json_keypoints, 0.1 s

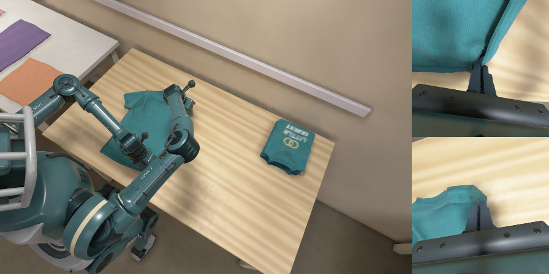R 651 -121 920, 43 -2 -90, -4 -100 0, 3. L 326 -123 844, 2 -24 -97, 11 -96 24, 3. Base. Camera 110 -490 1844, 42 20 -89, 49 -87 3
{"right": {"points": [599.1, -118.3, 1028.5, 651.1, -109.2, 920.1, 650.2, -132.0, 920.2]}, "left": {"points": [323.1, -95.2, 960.2, 327.2, -134.6, 846.3, 324.6, -112.4, 840.9]}, "base": [0.0, 0.0, 0.000]}

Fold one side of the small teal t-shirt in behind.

{"right": {"points": [593.0, -91.1, 1027.4, 647.4, -84.8, 920.1, 648.0, -106.1, 921.3]}, "left": {"points": [321.7, -80.2, 958.7, 326.2, -126.5, 847.3, 323.3, -102.2, 840.0]}}
